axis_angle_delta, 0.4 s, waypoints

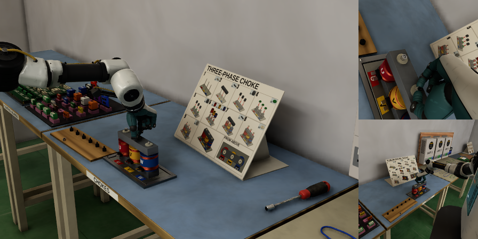R 390 -630 101, -1 0 -100, 95 30 -1, 0, tips 17 36 106, 19 56 108, 6 43 67, -10 40 59, -21 39 54. Base. Camera -654 -1461 663, 78 51 -35, 54 -84 -1

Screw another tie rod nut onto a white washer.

position: -0.1 -0.1 0.0; rotation: 0.00 0.00 -1.00 23.2; thumb: 0.1 0.5 -0.2; index: 0.1 -0.5 -0.2; middle: 0.0 0.0 -0.3; ring: 0.0 0.0 -0.1; little: 0.0 0.1 -0.2
base: 0.0 0.0 0.0
